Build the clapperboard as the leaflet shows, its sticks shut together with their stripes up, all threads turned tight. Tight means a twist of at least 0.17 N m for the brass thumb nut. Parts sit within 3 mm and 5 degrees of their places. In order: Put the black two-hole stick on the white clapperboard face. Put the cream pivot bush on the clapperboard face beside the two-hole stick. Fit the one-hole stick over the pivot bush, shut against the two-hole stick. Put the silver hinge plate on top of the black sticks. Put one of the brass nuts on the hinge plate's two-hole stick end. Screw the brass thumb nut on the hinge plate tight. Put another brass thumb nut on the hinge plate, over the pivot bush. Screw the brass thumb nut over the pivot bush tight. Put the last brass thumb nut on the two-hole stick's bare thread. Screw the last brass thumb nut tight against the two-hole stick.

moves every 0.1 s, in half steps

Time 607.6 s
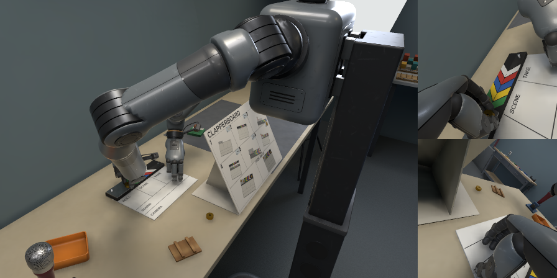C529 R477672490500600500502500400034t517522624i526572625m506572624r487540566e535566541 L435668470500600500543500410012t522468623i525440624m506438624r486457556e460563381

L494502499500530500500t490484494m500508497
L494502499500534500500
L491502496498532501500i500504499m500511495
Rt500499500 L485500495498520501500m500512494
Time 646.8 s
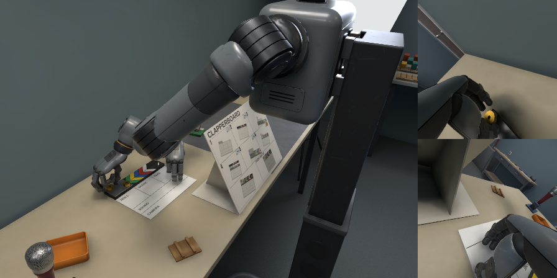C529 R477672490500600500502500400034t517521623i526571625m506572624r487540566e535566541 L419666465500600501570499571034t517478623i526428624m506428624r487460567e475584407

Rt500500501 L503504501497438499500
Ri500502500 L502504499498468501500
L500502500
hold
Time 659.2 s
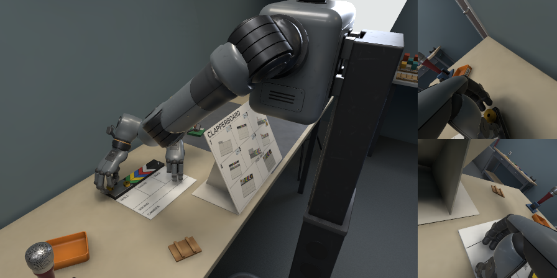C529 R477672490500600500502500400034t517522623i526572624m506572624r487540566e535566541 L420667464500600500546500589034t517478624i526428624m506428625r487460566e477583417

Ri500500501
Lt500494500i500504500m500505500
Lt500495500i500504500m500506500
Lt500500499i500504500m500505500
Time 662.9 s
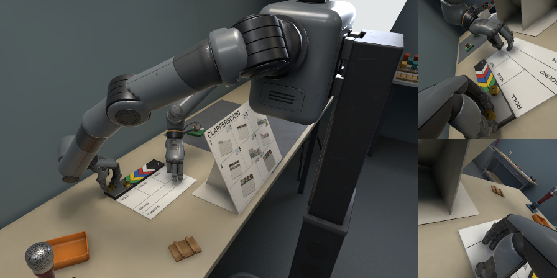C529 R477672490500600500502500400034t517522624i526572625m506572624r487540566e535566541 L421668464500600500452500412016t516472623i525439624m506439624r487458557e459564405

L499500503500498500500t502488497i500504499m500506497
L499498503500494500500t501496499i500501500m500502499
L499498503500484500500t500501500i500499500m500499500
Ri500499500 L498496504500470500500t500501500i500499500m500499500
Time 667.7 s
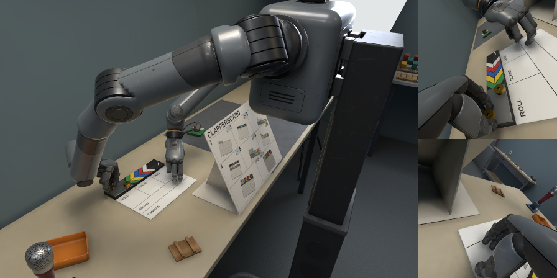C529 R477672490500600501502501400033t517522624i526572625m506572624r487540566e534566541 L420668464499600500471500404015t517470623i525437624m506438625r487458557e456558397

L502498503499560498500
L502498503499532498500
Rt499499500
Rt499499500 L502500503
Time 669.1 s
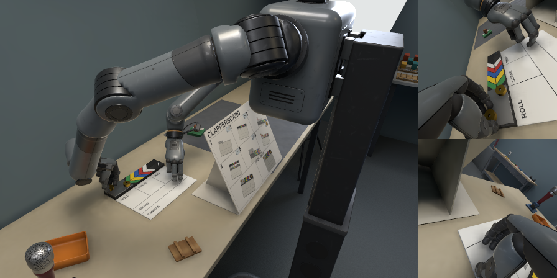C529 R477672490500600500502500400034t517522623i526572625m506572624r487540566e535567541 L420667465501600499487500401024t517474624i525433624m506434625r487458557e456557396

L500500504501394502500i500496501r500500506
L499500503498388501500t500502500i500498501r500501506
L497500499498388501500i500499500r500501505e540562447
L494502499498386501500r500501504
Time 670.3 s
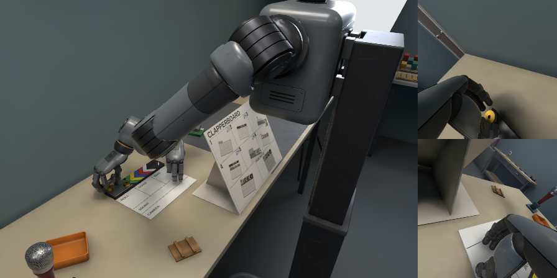C529 R477672490500600500502500400034t516522623i526572625m506572624r487540566e535566541 L419667465500600501570499571034t517479624i526428625m506428625r487460566e474584407

L502506499497438499500
Rt501499500 L500504500497466499500
hold
Rt501499501
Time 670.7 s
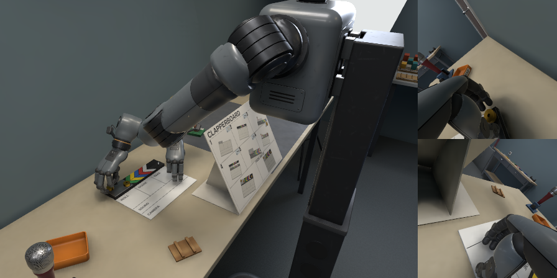C529 R477672490500600500502500400034t516521623i526572625m506572624r487540566e535566541 L420667464500600500546500589034t517479624i526428625m506428625r487460566e477583417

hold
hold
hold
hold
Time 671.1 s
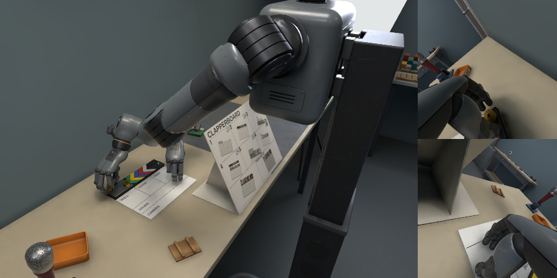C529 R477672490500600501502501400033t517522624i526571625m506572624r487540566e534566541 L420667464500600500547500588034t517479624i526428625m506428625r487460566e477583417

Ri500501500 L498504501
hold
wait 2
Lt500493500i499506500m500506500
Lt500489500i499511500m500511500
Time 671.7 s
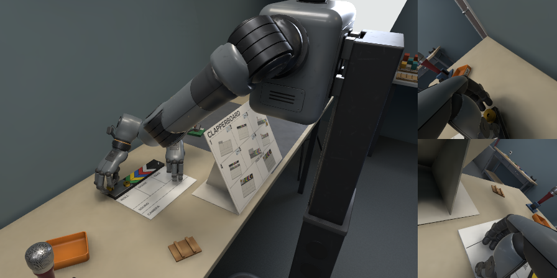C529 R477672490500600501502501400034t517522624i526572625m506572624r487540566e534566541 L420668465500600500547500588032t517478624i526429625m506429625r487460566e477583418

Rt500498500 Lt500487497i500506499m500506498r500500499
Lt500499500i500502500m500502500r500500501
Lt500499500i500501500m500501500
L499500498t501485496i499509498m500509498r500500499
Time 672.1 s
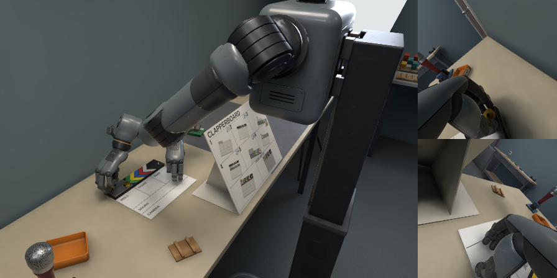C529 R477672490500600501502501400034t517522623i526572625m506572624r487540566e534566541 L420668465500600500547500588020t517472624i525435625m506435625r487460567e477583418

Lt503468487i499517494m500516493r500500497
Lt504465484i499517493m500517492
Lt504468486i499516494m500515493r500500497
Lr500500497
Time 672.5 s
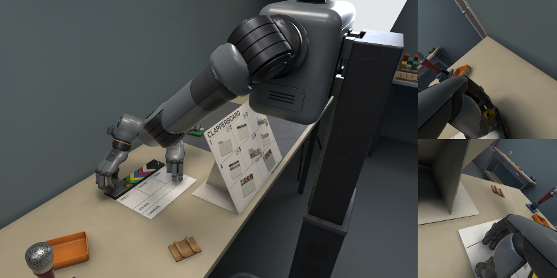C529 R477672490500600500502500400034t517522623i526572625m506572624r487540566e535566541 L420668465500600500547500588014t517468623i525438624m506438624r487460564e477584417

Lt504472488i499514495m500513494
L499502498t503475490i499512496m500512495r500500497
L497502499500508500500t503479493i499510497m500510496r500500497
Rt499498500 L497502499500520500500t503481494i499509498m500509497
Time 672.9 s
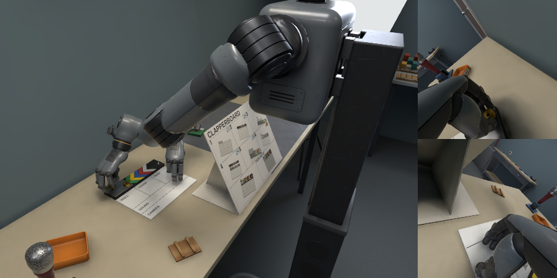C529 R477672490500600500502500400034t517522623i526572625m506572624r487540566e535566541 L420668465500600500549500587015t517469623i525438624m506438624r487460560e477584417

L497502499500538500500t502483495i499508498m500508497r500499498e485502453
L497502499500558500500t502484495m500507497r500499498
L497504499501578497500t501486496i500506498m500506498
Ri500500501 L498504501501596497500t501486496r500499499e472482407
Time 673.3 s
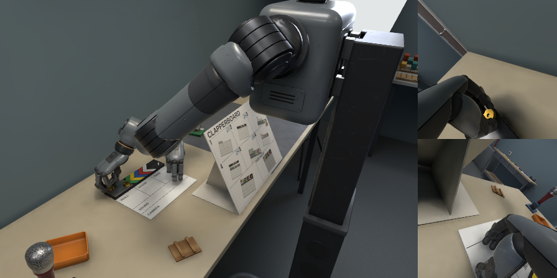C529 R477672490500600500502500400034t517521623i526572624m506572624r487540566e535567541 L420668465500600500579500561015t517470624i525439624m506438624r487459558e474584404

L498504501502606499500t501486496m500505498
Rt500499501 L498504501502608499500r500499499e471460412
L498504501502608499500
L498504501502608499500t502484495m500506498r500499499e473450439
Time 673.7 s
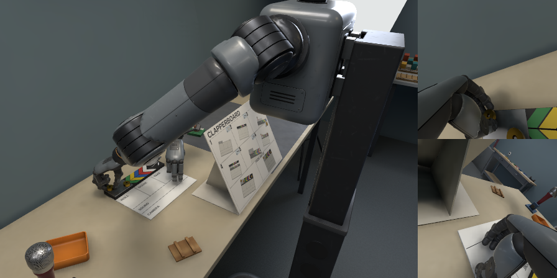C529 R477672490500600500502500400034t517521624i526571625m506572624r487540566e535567541 L420668465500600500599500487016t517471624i525439624m506438624r487458557e468576385

L498504501502610499500
L498504501501610497500t501482495i500506498
Ri500502499 L498504501501602497500t501481494i499507498
L498504501502588499500m500507498
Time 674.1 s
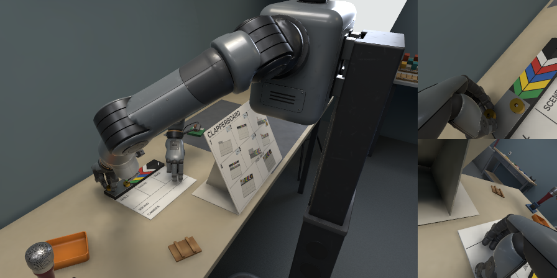C529 R477672490500600500502500400034t517521624i526571625m506572624r487540566e535567541 L420668465500600499561499421015t518470623i525438624m506438624r486457556e462565380

Rt500500501 L498504501502570499500t500481494m500507497
L498504501501552497500
L498502501501532497500t500482494
Rt501500500i500499501 L499502503499514498500
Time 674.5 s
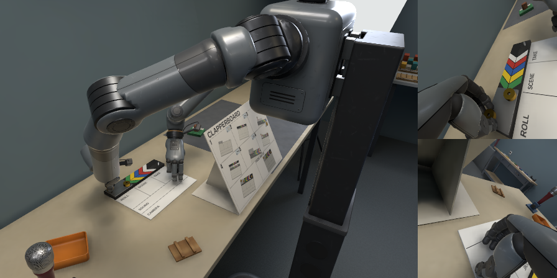C529 R477672490500600501502501400034t517522624i526573624m506572624r487540566e534566541 L420668465500600500526500403015t518470623i525438624m506438624r486457556e457558386

hold
Ri500499500
Rt500499500
L499504503500510500500
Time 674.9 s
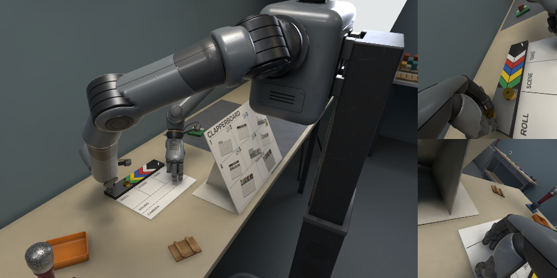C529 R477672490500600501502501400033t517522624i526572625m506572624r487540566e534566541 L420668465500600500524499403015t518470623i525438625m506438624r486457556e457558387

L499504503502526499500
L498502501502534499500
L498502501500534500500e499502524
L499502503499526498500
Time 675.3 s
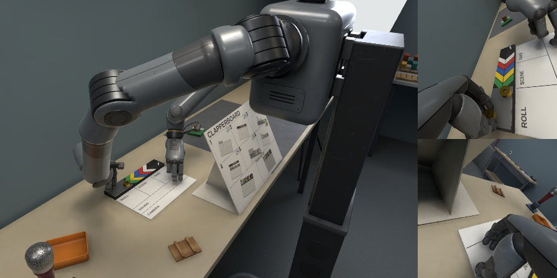C529 R477672490500600501502501400033t517522624i526572624m506572624r487540566e534566541 L420668465500600500503500400015t518470623i525438625m506438624r486457556e456557392

L499502503499512498500
hold
Rt500498499
hold
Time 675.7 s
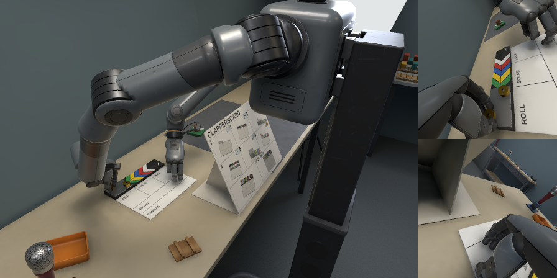C529 R477672490500600501502501400034t517521623i526571624m506572624r487540566e534566541 L420668465500600500498500400015t518470623i525438625m506438624r486457556e456557393

L498502501500506500500
L498502501500518500500t499482494
Rt500500501i500501501 L498504501500536500500
L498504501500560500500
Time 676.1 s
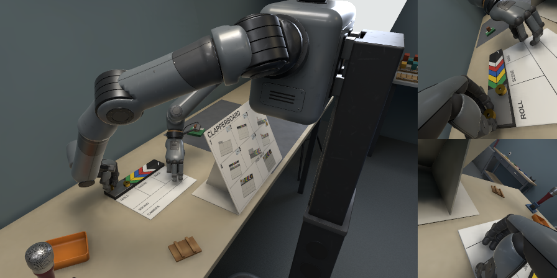C529 R477672490500600500502500400034t517521623i526571624m506572624r487540566e535567541 L420668464500600500479500402015t517469623i525438625m506438624r486457556e456559396

Rm500500501 L497502502500564500500
Ri500502500 L498502504499546498500
Rt500500501 L498502504500524500500
hold
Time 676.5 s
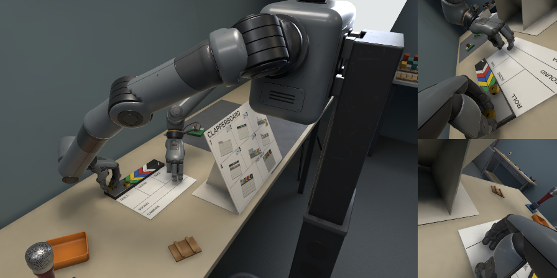C529 R477672490500600500502500400034t517521624i526572625m506572625r487540566e535567541 L420668465500600500451500413015t517470623i525438625m506438624r486457556e460565406

hold
L499502503
Rt500501500i500499500m500500499
hold
Lt500491498i500504499m500503499
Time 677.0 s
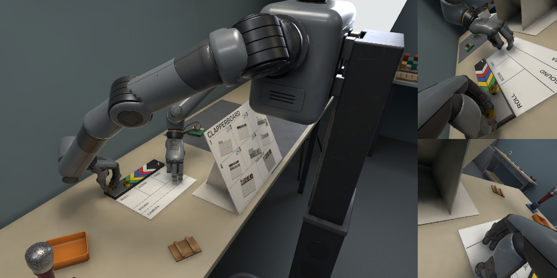C529 R477672490500600501502501400034t517522624i526572625m506572624r487540566e534566541 L420668465500600500451500413015t517470623i525438625m506438624r486457556e460565406

L499502506499498498500t500499500i500501500m500501500
L499500506499490498500t500501500i500499500m500499500
Rm500500501 L500500504498478501500t500501500i500498500m500498500
L499500503498462501500t500501499i500497500m500497500
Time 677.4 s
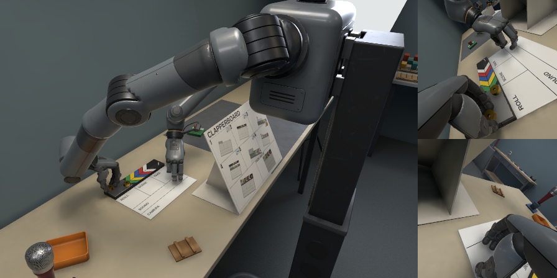C529 R477672490500600501502501400034t517522624i526572625m506572624r487540566e535566541 L421668465500600500458500409019t517473624i525437625m506437624r486457556e459563404

L498498504500444500500t500501499i500497500m500496500
L499498503500424500500t500506499i501492500m500492500r500501504
Ri500499500 L499498503500406500500t500506500r500503506
L500500504501396502500t500505500r500502507
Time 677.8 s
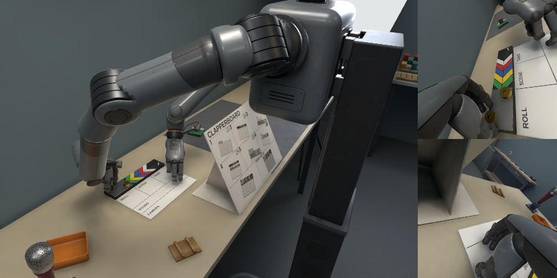C529 R477672490500600500502500400034t517522624i526572625m506572625r487540566e535566541 L420667466501600500511500401032t517478623i526430625m506430624r487459559e456557391

L501502502499392503500t500501500r500501506
L497502499498390501500t500499500r500500505
Rt500499500 L493502497498390501500e540564482
L496504498498404501500
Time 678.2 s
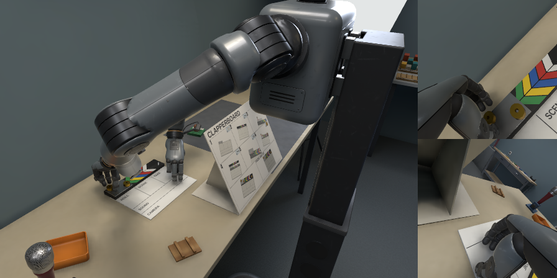C529 R477672490500600500502500400034t517522624i526572625m506572625r487540566e535566541 L420667466501600500580499439035t517479623i526428625m506428624r487460566e464568380

Ri500499500 L498506501499428503500
Ri500499500m500501500 L500506500498456501500
L500504500498482501500
hold
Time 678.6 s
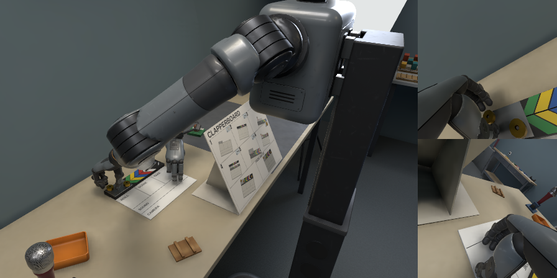C529 R477672490500600500502500400034t517521623i526572625m506572625r487540566e535566541 L420667466501600500596500471034t517479623i526428625m506428624r487460566e467574383

L498504501
Rt500500501 L498504501500500500500
hold
Lt500495500i499506500m500505500
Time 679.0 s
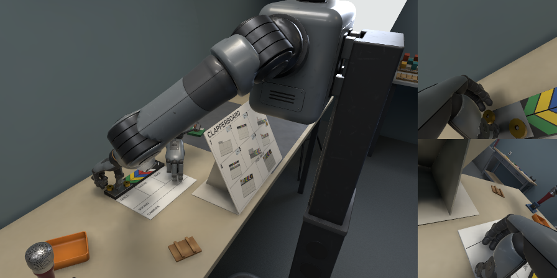C529 R477672490500600500502500400034t517522624i526571625m506572625r487540566e535566541 L420668466500600500596500472034t517479623i526428625m506428624r487460566e467575383

L497502499t500489500i499511500m500511500
Ri500501500 Lt500495499i500503499m500502499
Lt502480495i499509497m500509497r500500498
L497502499t504466486i499515494m500515493r500500497
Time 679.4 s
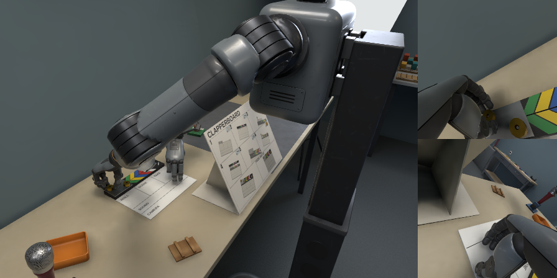C529 R477672490500600501502501400033t517522624i526572625m506572625r487540566e534566541 L420668465500600500596500471020t517472623i525436624m506435623r487460566e467575383

Rt500499500 L497502499t506457478i498521492m500520491
L494502499500504500500m500519491r500500497
L494502499500514500500t506459478i498519493m500520491r500500497
Rt500499500 L494500499500530500500t506460479
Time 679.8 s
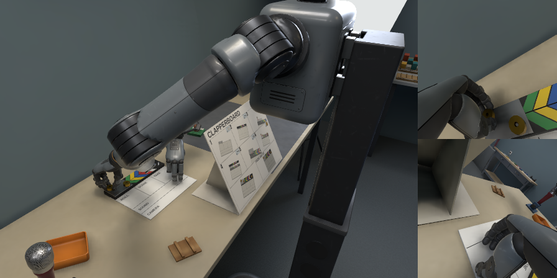C529 R477672490500600501502501400034t517522624i526572625m506572625r487540566e534566541 L420668465500600500594500467014t517468622i525439623m506437623r487460562e467574382

L496502500500544500500t506463481i499518493m500518491r500500497e484474486
L496502500500558500500t505467484i499516494m500516493
L496502500499570498500t503471487i499513495m500513494r500499497
L497502502499572498500t502474490i499511496m500511496
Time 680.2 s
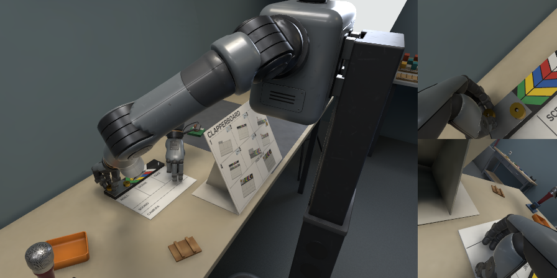C529 R477672490500600501502501400034t517522623i526572625m506572625r487540566e535566541 L420668465500600500573500432014t519468623i525439624m506438623r487459559e463568380

L497502502502564499500t500477491i499510496m500510496r500499498
L497502502502552499500t499478492i499510497m500509497r500499498
L497502502500540500500t498479493i499509497m500508497
L498502504500526500500t498478492i499510497r500499499
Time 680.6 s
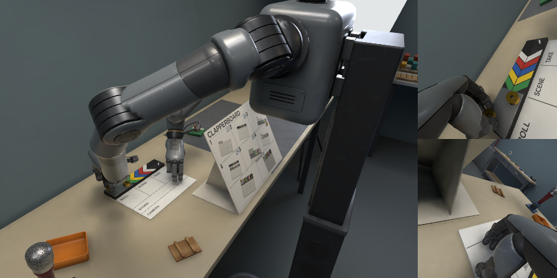C529 R477672490500600500502500400034t517522623i526572625m506572625r487540566e535566541 L420668465500600500542500409014t520469623i525438624m506438623r487458557e459561383

Lt498477491m500509496
hold
Rm500499500 Li499511496
Lt498475490i499512496
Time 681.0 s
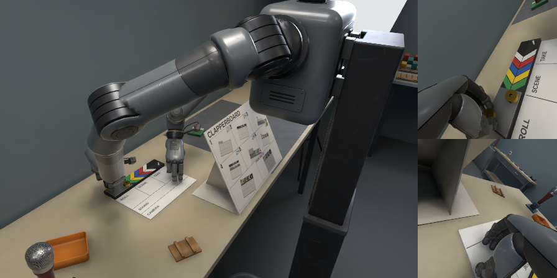C529 R477672490500600500502500400034t517522623i526572625m506572625r487540566e535566541 L420668465500600500538500408014t520469623i525438624m506438623r486457556e459561384

L499502503499510498500m500510496
L499502503499526498500
Rt501499500 L499502503500536500500
L499502503500536500500
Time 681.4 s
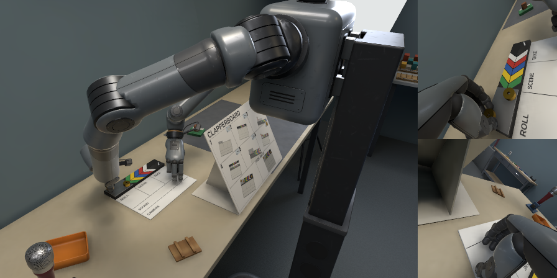C529 R477672490500600500502500400033t517522623i526572625m506571625r487540566e535566541 L420668465500600500524500403014t519469623i525438624m506438623r486457556e457558387

Ri500501500m500501500 L499502503500526500500
Lt497476490
hold
hold
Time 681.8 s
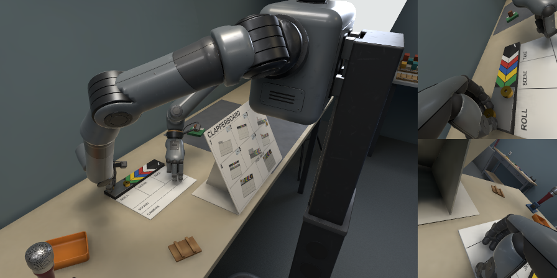C529 R477672490500600500502500400034t517522623i526572624m506572624r487540566e535567541 L420668465500600500513500401014t519469623i525438624m506438623r486457556e456557390

Rt501500501 L499502503499518498500
Ri500501501 L499502503499534498500
L499502503500538500500
L499502503500532500500
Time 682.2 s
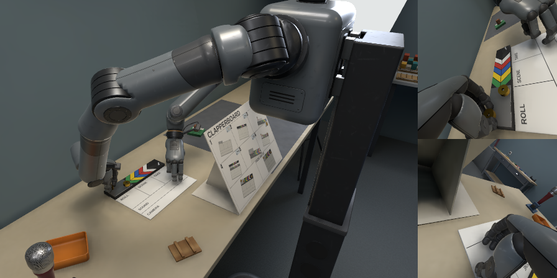C529 R477672490500600500502500400034t517522624i526572625m506572624r487540566e535566541 L420668465500600500495500400014t519469623i525438624m506438623r486457556e456557394

L499502503499520498500
hold
Ri500501500
L499500503500502500500
Lt496476490
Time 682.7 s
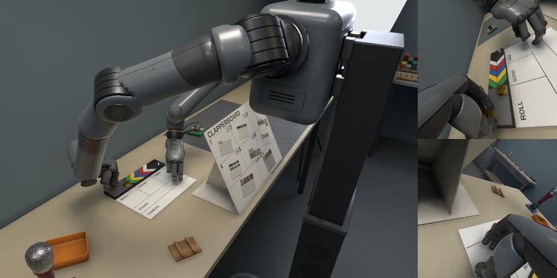C529 R477672490500600500502500400034t517522624i526572625m506572624r487540566e535566541 L420668465500600500487500401014t519469623i525438624m506438624r486457556e456557397

L498502501500504500500
Rt500499500 L498502501500518500500
Ri500501500 L497502502500532500500
L497500502500534500500
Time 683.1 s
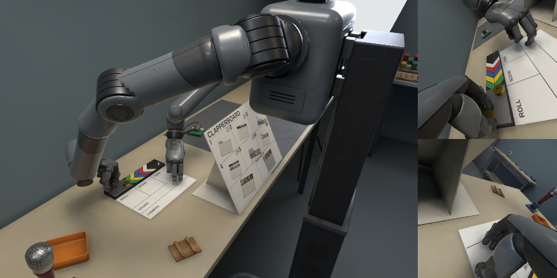C529 R477672490500600500502500400034t517522624i526572625m506572624r487540566e535566541 L421668465500600500475500403014t518468622i525439624m506437624r486457556e457559400

L495500503500532500500
L494500502500520500500t496477492i500509497m500512495
L494500502
hold
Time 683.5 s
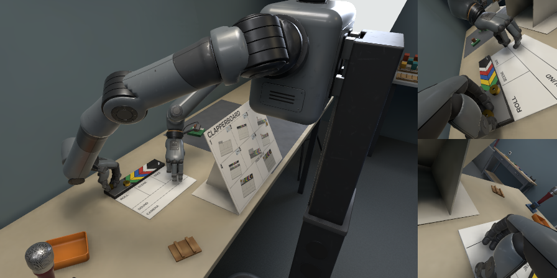C529 R477672490500600500502500400034t517521624i526572625m506572624r487540566e535566541 L421668465500600500461500408013t518467623i525440623m506436624r486457556e458561403

Lt495479492i500507498m500513494
Rt499500500 Lt496485494i500505498m500509496
Lt498495499i500502500m500503499
Ri500502500 Lt500501500i500500499m500499500
Lt500501500i500499500
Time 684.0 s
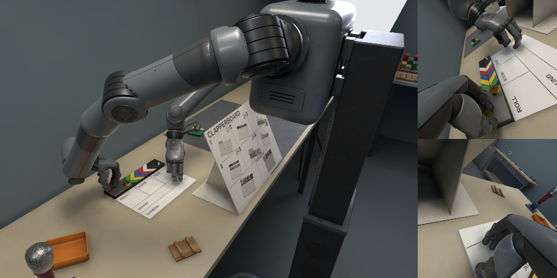C529 R477672490500600500502500400034t517522623i526572625m506572624r487540566e535566541 L421668465500600500461500408015t520469623i525439623m506435624r486457556e458561404

Lt499502500i500498500m500498500
Ri500501500 Lt499502500i500498500m500498500
Lt498506500i501494500m500494500r500501502
Lt498510500i501489501m500492500r500501505
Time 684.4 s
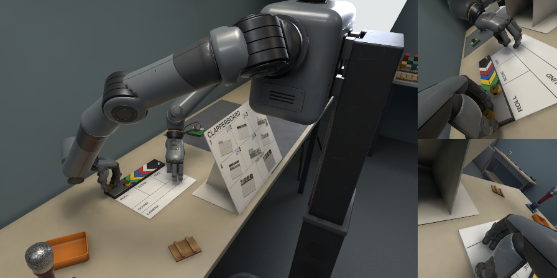C529 R477672490500600500502500400034t517522623i526572624m506572624r487540566e535566541 L420668465500600500461500408024t519473623i525435624m506431624r487458557e458561404

Lt498510500i501487501m500495500r500503506
Lt499505500i501493501r500502506
Li500499500r500501505
Rm500499500 Lr500500504
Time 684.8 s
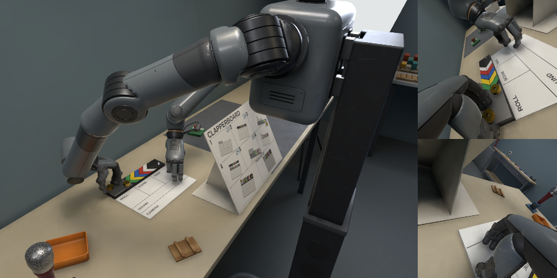C529 R477672490500600500502500400034t517522623i526573624m506572624r487540566e535566541 L420668465500600500461500408037t517480623i526426625m506427624r487460564e458561404

Rt500500501
hold
Ri500500501
Ri500499500 L498500501r500500501
Rm500501500
L498496501
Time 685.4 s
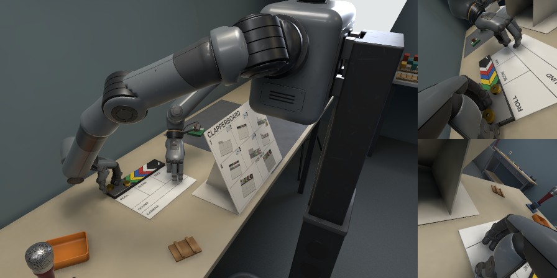C529 R477672490500600501502501400033t517522624i526572625m506571624r487540566e535566541 L420668465500600500461500408036t517480623i526427624m506427624r487460567e458561404

L498494501
L498488501
L499482503500498500500
L502482503500490500500
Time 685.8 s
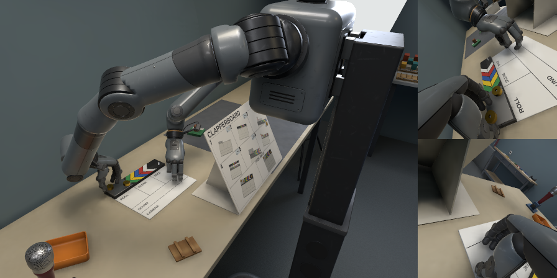C529 R477672490500600501502501400034t517522624i526572625m506572624r487540566e534566541 L420665465500600500462500408036t517480623i526427624m506427624r487460567e456558402

Rt500499499 L505488504499478498500
L513492509499462498500
L517496513500450500500
L520500513500442500500
